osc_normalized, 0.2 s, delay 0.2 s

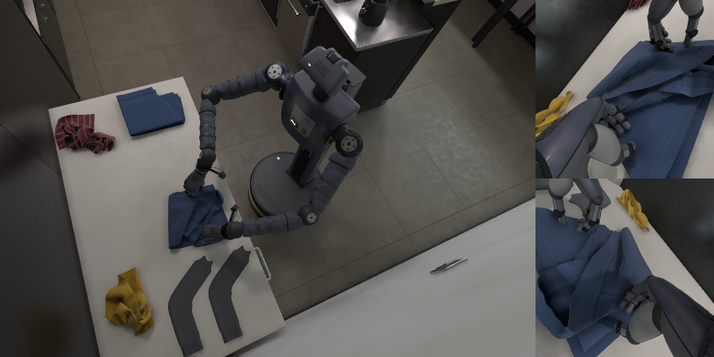R 609 -129 800, 0 0 -100, 98 21 0, 19, tips 15 30 124, 21 64 125, 4 64 125, -12 65 122, -28 67 109. L 680 84 798, 0 0 -100, -67 74 0, 20, tips 15 -29 124, 21 -64 125, 4 -64 125, -13 -65 122, -27 -67 109. Base. Camera 852 426 2252, -35 -25 -90, -75 65 11

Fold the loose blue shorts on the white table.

[-0.057, 0.016, 0.000, 0.000, 0.000, 0.000, 0.59, 0.000, 0.000, 0.000, 0.000, 0.000, 0.000, 0.000, 0.000, 0.000, 0.000, 0.000, 0.000, 0.000, 0.000, 0.000, -0.054, 0.021, -0.003, 0.000, 0.000, 0.000, 0.62, -0.001, -0.025, -0.005, 0.000, 0.000, 0.000, 0.000, 0.000, 0.000, 0.000, 0.025, 0.000, 0.000, 0.024, 0.000, 0.000, 0.000, 0.000]
